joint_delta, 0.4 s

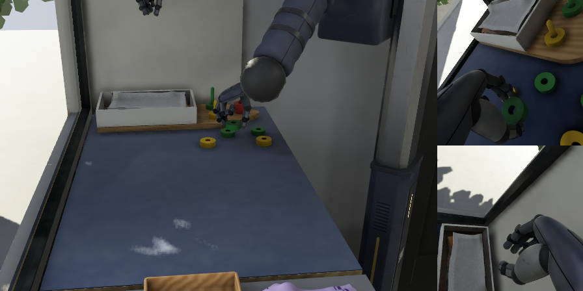R joints 93 -17 -84 49 57 -77 61, 623 196 1293, 1 0 -100, 99 13 0, 20, tips 15 29 124, 21 64 125, 4 65 125, -13 65 121, -28 66 109. L joints -3 57 -53 138 -9 -79 82, 308 218 1009, 0 0 -100, -98 -18 0, 40, tips 15 -18 125, 24 -73 125, 7 -73 126, -10 -40 64, -22 -40 58. Torso joints 935. Base. Camera -416 1414 1544, 50 -77 -40, -84 -55 1

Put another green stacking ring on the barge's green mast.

R500500500501500500501499t500500500i500500500m500500500r500500500l500500500 L612396492476567419412485t499497499i499501500m500502499r500500500l500500500 B500500500
